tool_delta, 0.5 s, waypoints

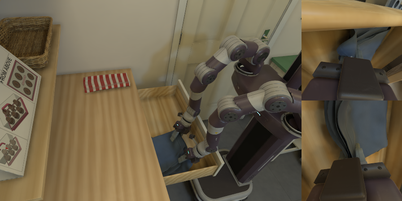R 224 1056 698, -39 85 -35, -84 -49 -25, 25. L 256 1056 557, -49 87 5, -86 -47 -19, 17. Base. Camera 1755, 5 72 69, 100 -7 0

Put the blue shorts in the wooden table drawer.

R504491487510500502515 L497492486510500498523 B500500500
